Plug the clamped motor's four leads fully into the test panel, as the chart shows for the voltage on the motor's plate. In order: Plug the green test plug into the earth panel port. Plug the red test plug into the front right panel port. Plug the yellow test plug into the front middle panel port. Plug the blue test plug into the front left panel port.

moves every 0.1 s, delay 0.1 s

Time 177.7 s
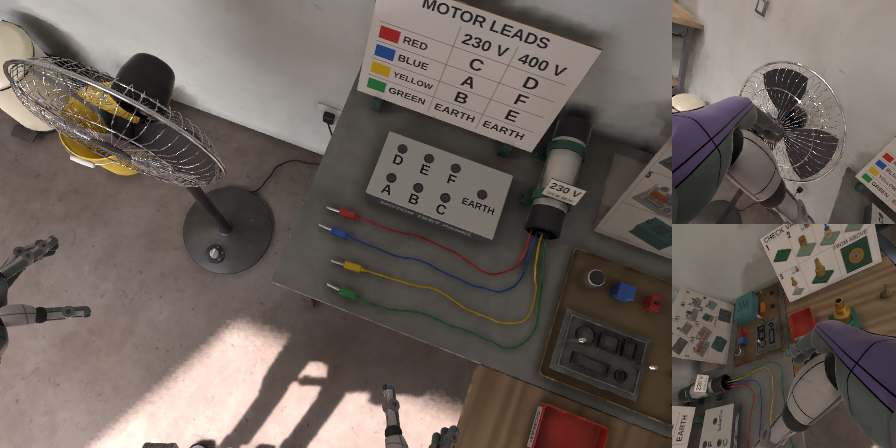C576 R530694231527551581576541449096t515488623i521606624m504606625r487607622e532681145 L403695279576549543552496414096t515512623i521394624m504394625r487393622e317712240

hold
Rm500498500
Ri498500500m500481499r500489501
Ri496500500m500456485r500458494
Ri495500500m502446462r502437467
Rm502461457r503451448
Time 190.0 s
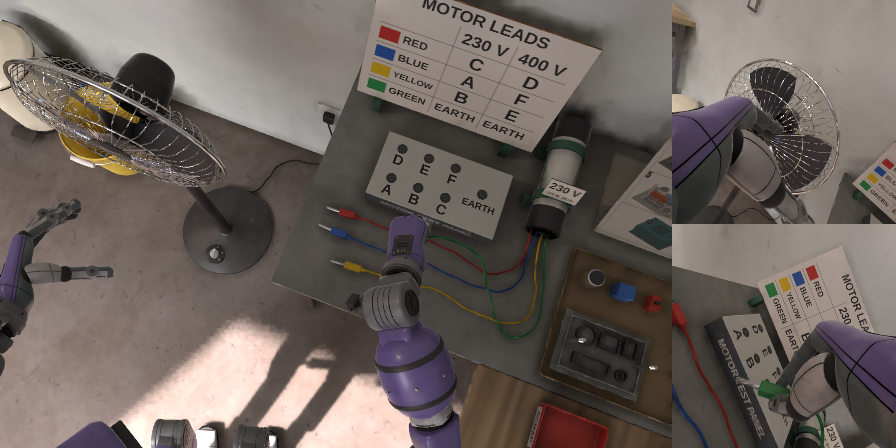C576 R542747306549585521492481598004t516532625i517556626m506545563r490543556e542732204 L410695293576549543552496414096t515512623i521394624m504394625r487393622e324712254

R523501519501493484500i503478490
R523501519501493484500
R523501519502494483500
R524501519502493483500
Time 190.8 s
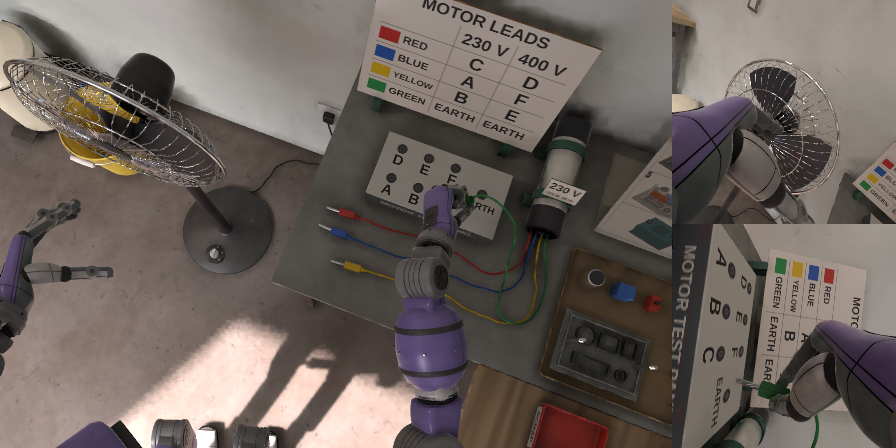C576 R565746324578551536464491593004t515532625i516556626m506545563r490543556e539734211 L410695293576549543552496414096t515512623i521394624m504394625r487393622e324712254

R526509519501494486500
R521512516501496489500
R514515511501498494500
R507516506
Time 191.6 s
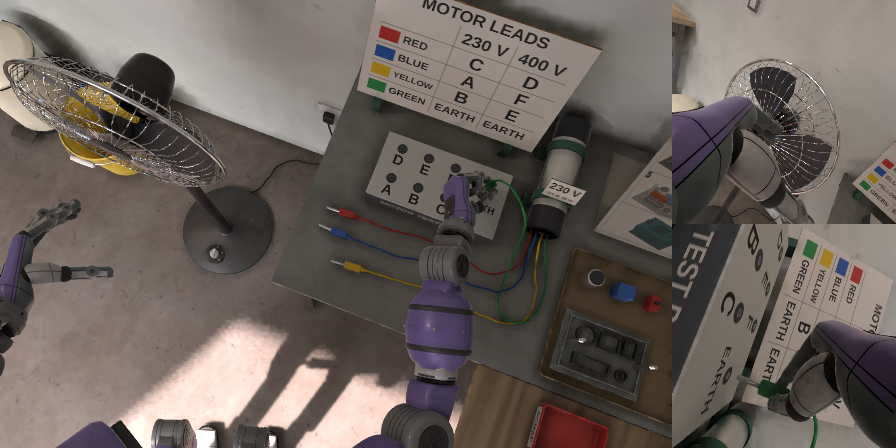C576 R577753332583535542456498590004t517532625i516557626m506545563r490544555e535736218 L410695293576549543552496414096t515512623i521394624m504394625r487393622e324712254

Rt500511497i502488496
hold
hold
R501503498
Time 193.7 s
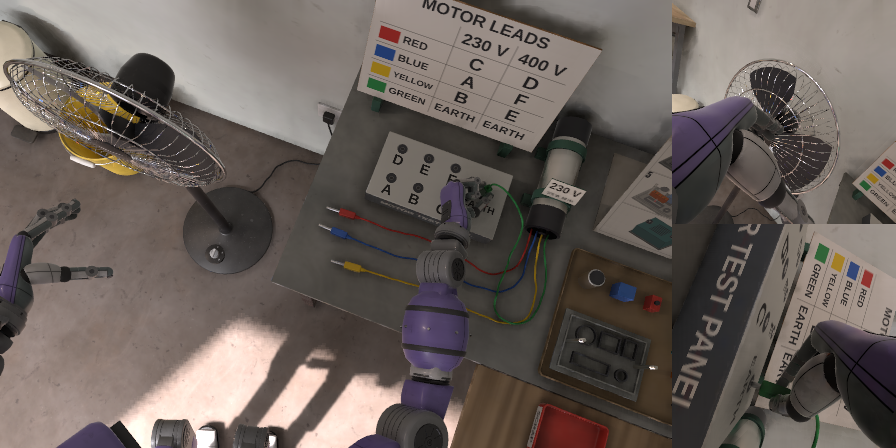C576 R577761332583535543456497590003t514533624i516557626m506545563r490544556e533740218 L410695293576549543552496414096t515512623i521394624m504394625r487393622e324712254

R500515499t505527490i506472487
R501516499t506529488i506470484
R501517500t508530487i506468483
Ri507468483
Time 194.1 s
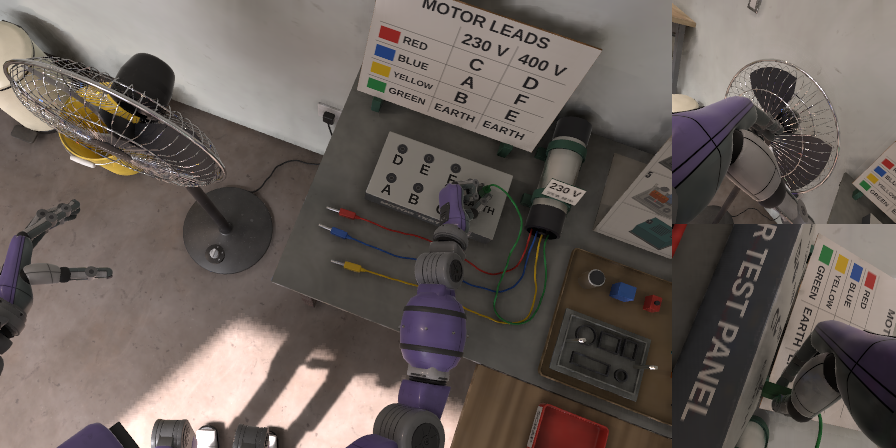C576 R577764332583535543455497589003t512533624i516556626m506545563r490544556e533742218 L410695293576549543552496414096t515512623i521394624m504394625r487393622e324712254

Rt509530487
hold
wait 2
R500505500t505516495i503483494
R500502500t499500500i500499500
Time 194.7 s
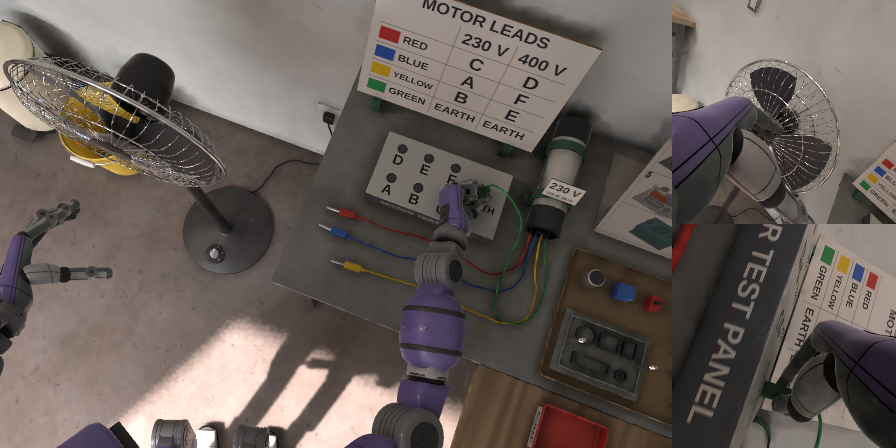C576 R577765332584535543456497590003t512533624i516557626m506545563r490544556e532742219 L410695293576549543552496414096t515512623i521394624m504394625r487393622e324712254

R501501500t500499500i500501500
R501501500t500499500i500501500
Rt501499499i500502499
R499499499t501498499i500502499
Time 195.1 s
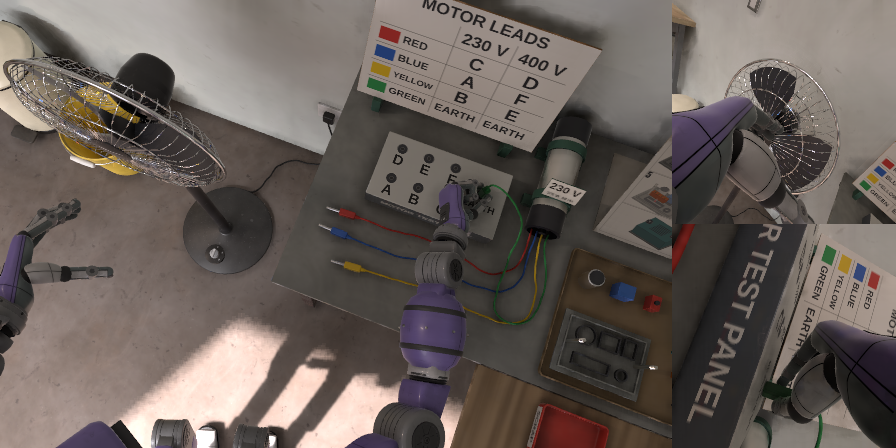C576 R577765332583536542456498590007t512531624i516559626m506545563r490544556e532742219 L410695293576549543552496414096t515512623i521394624m504394625r487393622e324712254

R491495496t502493500i499510499m500499504r500498504
R483490492500500501500t502488501i499514500r500499505
R477488490499502506500t502486501i500515500m500499507r500499505
R475489490499504512500t501492500i500509500m500500505r500499505
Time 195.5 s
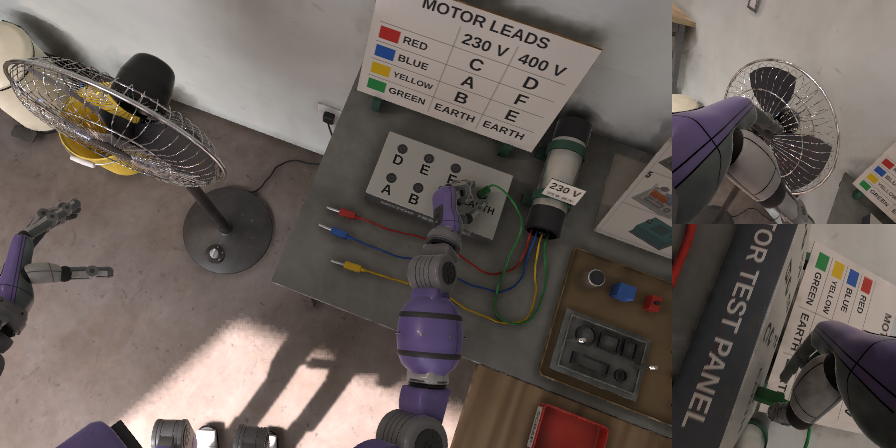C576 R572762330583537542456497590021t514522624i515571625m506544566r490542560e534742216 L410695293576549543552496414096t515512623i521394624m504394625r487393622e324712254

R476491492499505516500m500500506r500499504
R477492494498506517500m500500504r500499504
R478494496498506518500
R479496497498506518500m500500501
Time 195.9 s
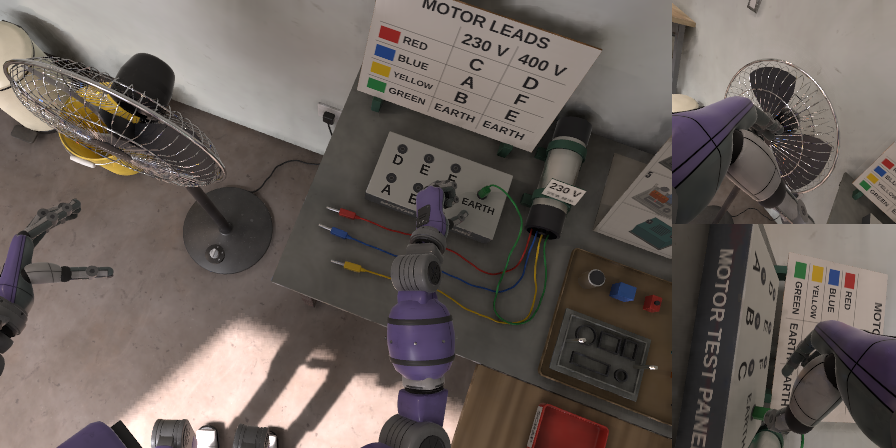C576 R560759326573559534467488594029t515516624i515577625m506544574r490541565e534742214 L410695293576549543552496414096t515512623i521394624m504394625r487393622e324712254

R481497498498506518500
R481498498498507518500
R481499498498507519500
R482499499498506519500
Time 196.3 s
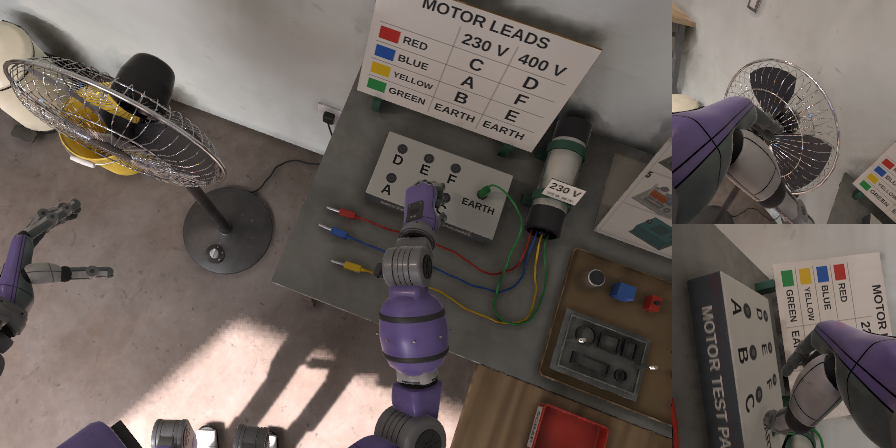C576 R552759325559576526478484596029t515516624i515577625m506544574r490541566e533742217 L410695293576549543552496414096t515512623i521394624m504394625r487393622e324712254

R483499499498506518500
R483499499499506517500
R482499498499506518500
R483500498498506518500
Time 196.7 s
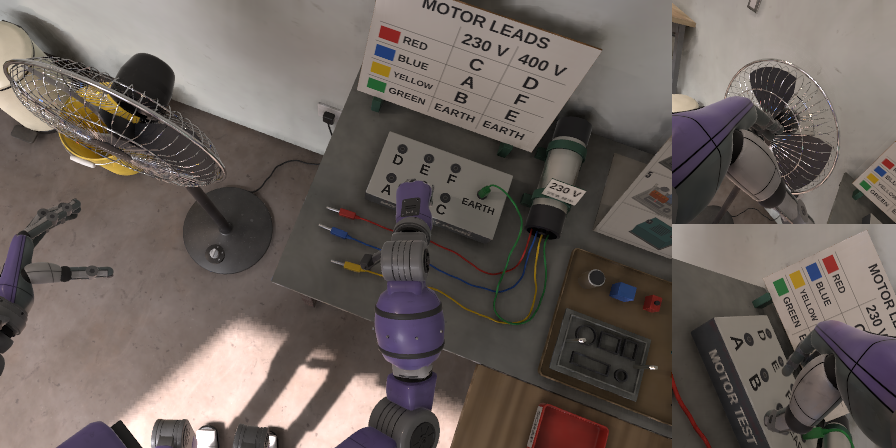C576 R543759324538590520492481598029t515516624i515577625m506544574r490541566e531743220 L410695293576549543552496414096t515512623i521394624m504394625r487393622e324712254

R483500498498506518500e497499506
R483501499498506518500
R484500498498506518500
R483500498498507518500
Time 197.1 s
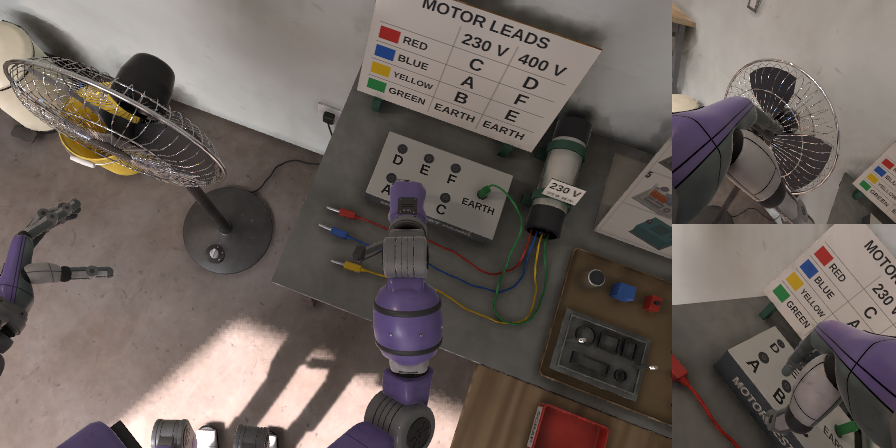C576 R535759323514598515506484598029t515516624i515577625m506544574r490541566e529743223 L410695293576549543552496414096t515512623i521394624m504394625r487393622e324712254

R482501498499507518500
R481502498499506518500
R481503498498506518500
R481506497498506518500
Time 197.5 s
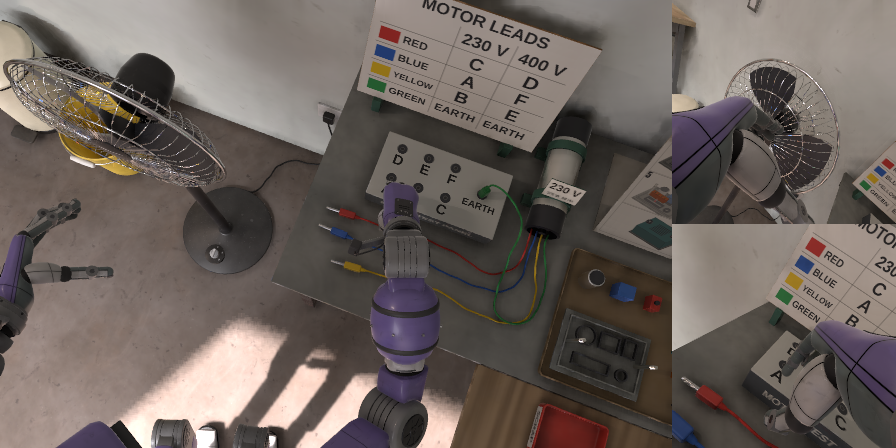C576 R525760322484598513522490597029t515516624i515577625m506544574r490541566e526747225 L410695293576549543552496414096t515512623i521394624m504394625r487393622e324712254

R483510497498506518500
R484515498499506518500
R490519499499505514500
R495518499499503508500
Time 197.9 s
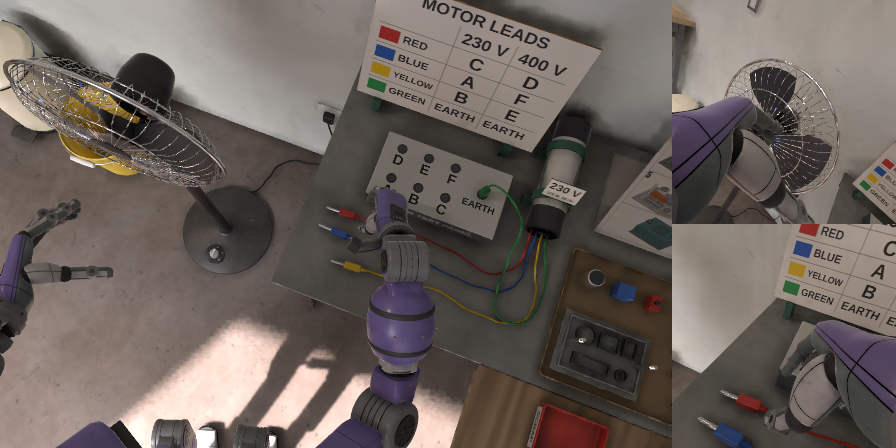C576 R517766322462591514531498595029t515516624i515577625m506544574r490541566e523752223 L410695293576549543552496414096t515512623i521394624m504394625r487393622e324712254

R499512499499501504500
R500504500500500501500
hold
hold
R495509502t500503500i500497500
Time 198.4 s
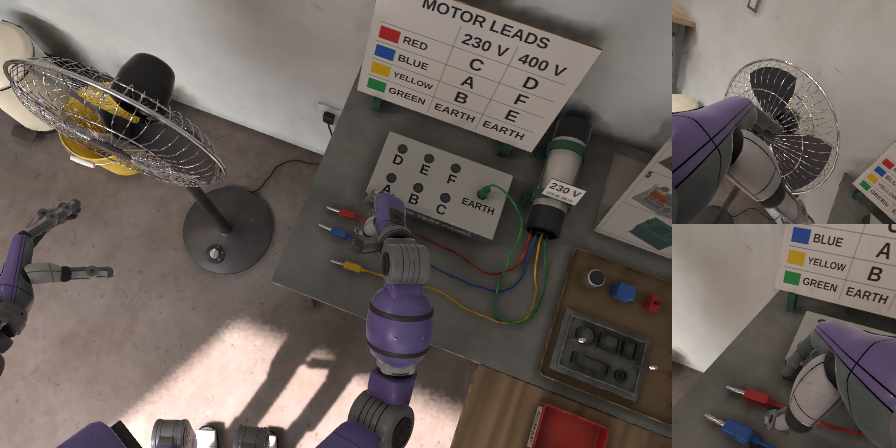C576 R517769321459590514532500595029t515516624i515577625m506544574r490541566e522754222 L410695293576549543552496414096t515512623i521394624m504394625r487393622e324712254

R490518504500499500500t500505500i500495500
R488521504i500495500
R490519504t500504500i500495500
R492515503t500504500i500495500
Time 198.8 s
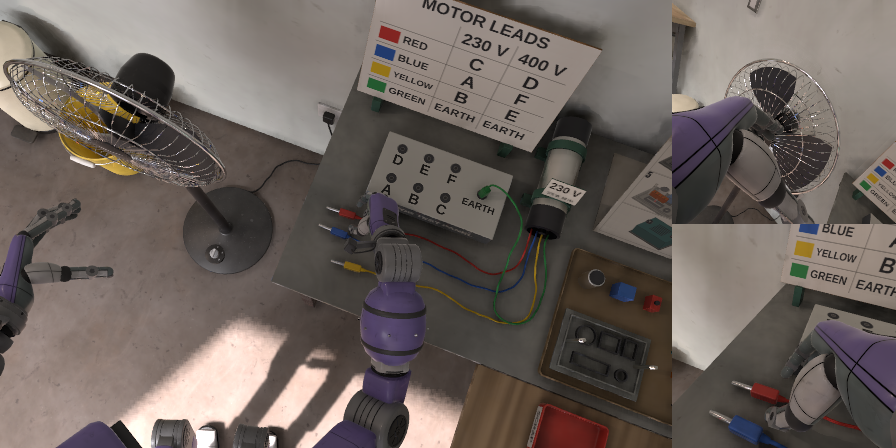C576 R513775323458590514532500595023t515520624i515573625m506544574r490541566e520756222 L410696293576549543552496414096t515512623i521394624m504394625r487393622e324712254

R494510501t500504500i500495500
R497505500t500504500i500495500
Rt500504500i500495500
Rt500504500i500495500
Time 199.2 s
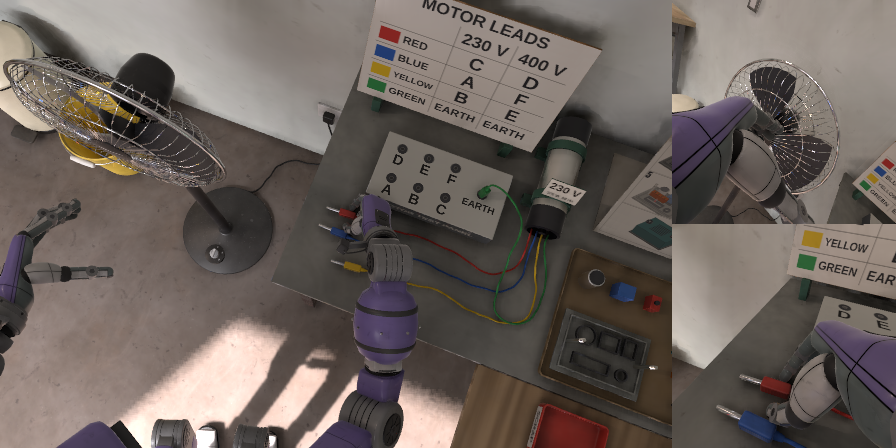C576 R511779323458590514532500595016t515524624i515567626m506544574r490541566e518758222 L410695293576549543552496414096t515512623i521394624m504394625r487393622e324712254

Rt500505500i500495500
Rt500505500i500494500
Rt500506500i501494500
Rt500506500i501494500
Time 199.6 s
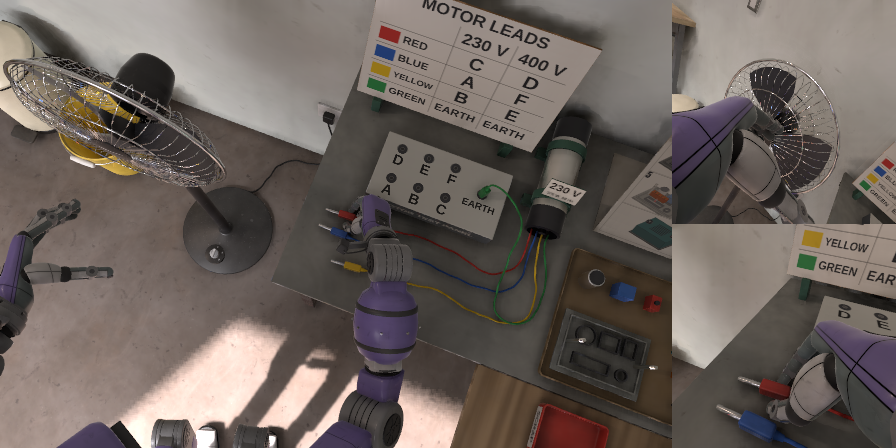C576 R511779323458590514532500595009t516527625i516560626m506544574r490541566e518758222 L410695293576549543552496414096t515512623i521394624m504394625r487393622e324712254

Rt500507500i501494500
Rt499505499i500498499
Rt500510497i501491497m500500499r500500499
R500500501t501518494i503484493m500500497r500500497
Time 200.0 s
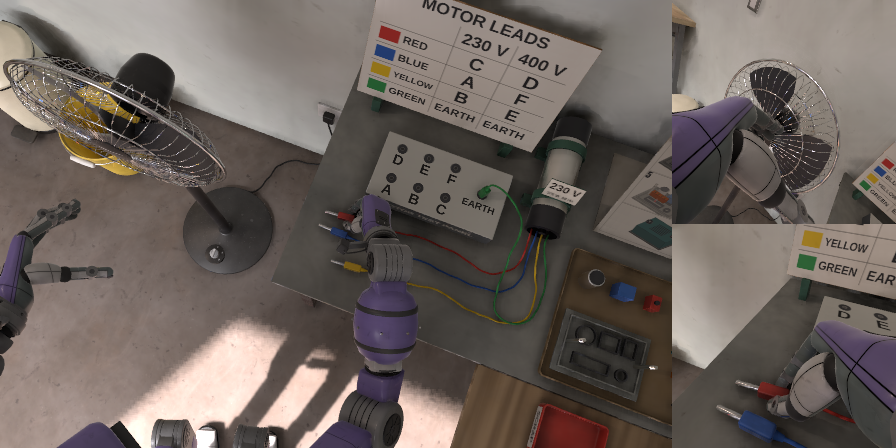C576 R511779323458590514532500595006t516530626i516557626m506544574r490541566e518758222 L410695293576549543552496414096t515512623i521394624m504394625r487393622e324712254

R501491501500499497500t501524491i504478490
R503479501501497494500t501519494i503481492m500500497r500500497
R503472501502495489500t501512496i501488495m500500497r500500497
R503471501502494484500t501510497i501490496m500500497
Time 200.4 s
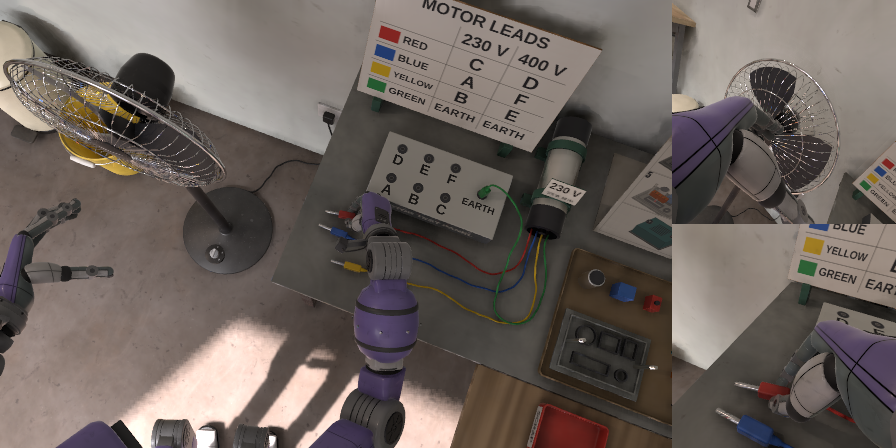C576 R511775324462592513530498596003t515532625i516556626m506544571r490541563e519756223 L410696293576549543552496414096t515512623i521394624m504394625r487393622e324712254

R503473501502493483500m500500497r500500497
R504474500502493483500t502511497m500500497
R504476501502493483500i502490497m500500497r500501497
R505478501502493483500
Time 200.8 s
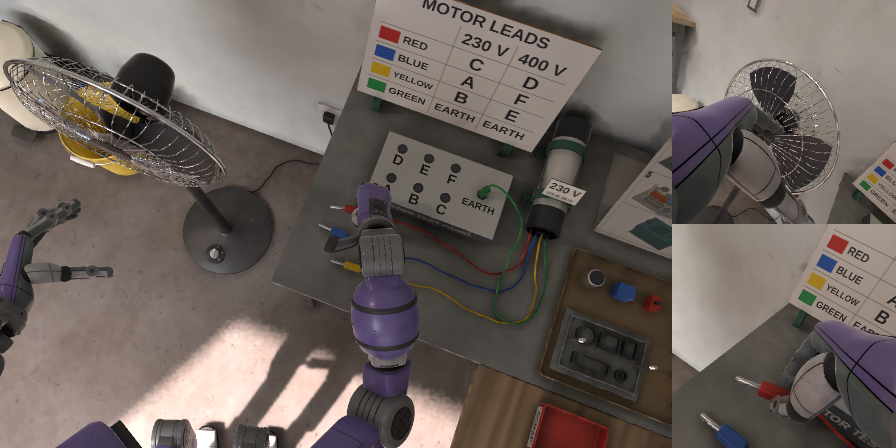C576 R514762324488598514517488598004t515531625i516556625m506544566r490541559e523749227 L410695293576549543552496414096t515512623i521394624m504394625r487393622e324712254

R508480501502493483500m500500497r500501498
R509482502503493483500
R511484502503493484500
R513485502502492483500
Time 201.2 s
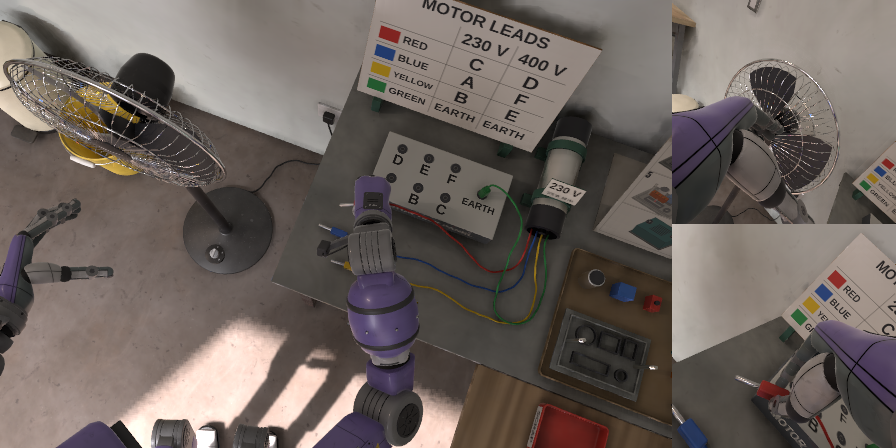C576 R518754325509598516504483598004t515531625i517556626m507544563r490542556e525745228 L410695293576549543552496414096t515512623i521394624m504394625r487393622e324712254

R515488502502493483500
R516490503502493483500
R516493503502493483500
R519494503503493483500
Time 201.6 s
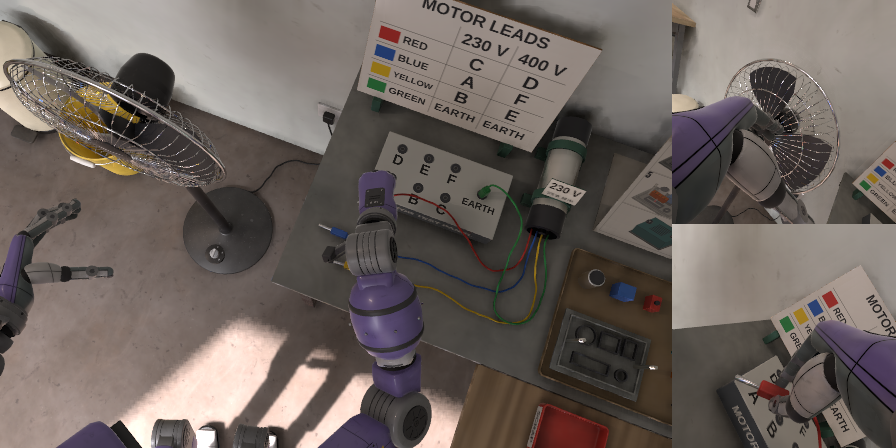C576 R526748326535591522486482597004t515531625i517556626m507544563r490542556e528740227 L410695293576549543552496414096t515512623i521394624m504394625r487393622e324712254

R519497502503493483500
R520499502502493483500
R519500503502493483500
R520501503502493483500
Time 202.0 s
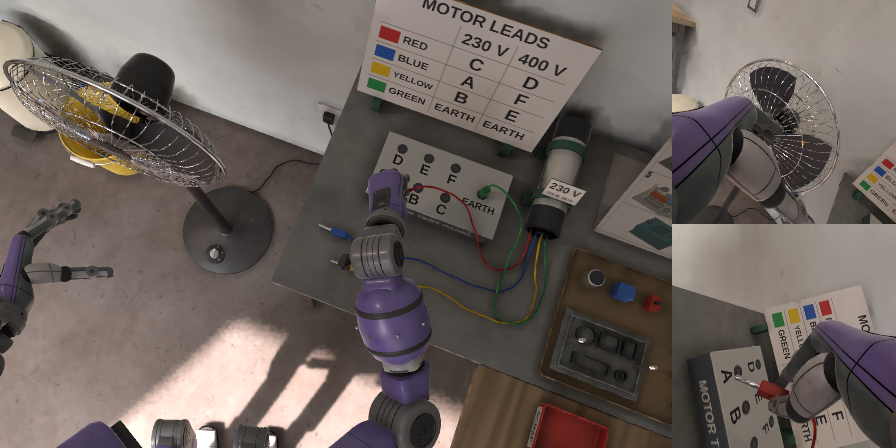C576 R534746327552580529473483595004t515531625i517556626m507544563r490542556e531739224 L410695293576549543552496414096t515512623i521394624m504394625r487393622e324712254

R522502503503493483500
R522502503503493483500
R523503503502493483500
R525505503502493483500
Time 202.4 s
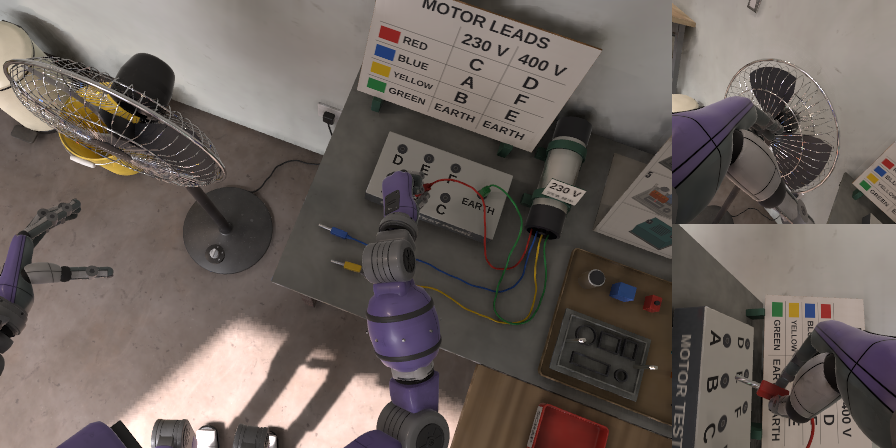C576 R544746329568563538460489591004t515531625i517556626m507544563r490542556e534738219 L410695293576549543552496414096t515512623i521394624m504394625r487393622e324712254

R526508503503493483500
R524512503502494486500
R517515502501496491500t503511497m500501499r500501499
R509516501
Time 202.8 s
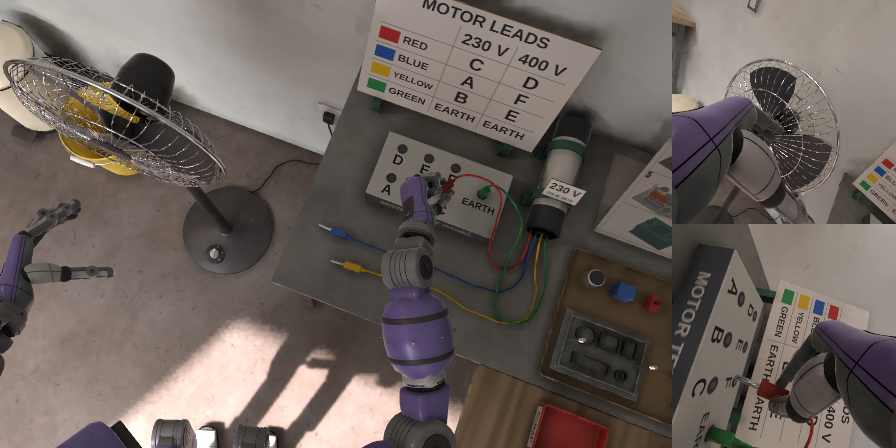C576 R556749330577544547449498586004t515531625i517556626m507544563r490542556e536737215 L410695293576549543552496414096t515512623i521394624m504394625r487393622e324712254

R504510501
hold
hold
hold
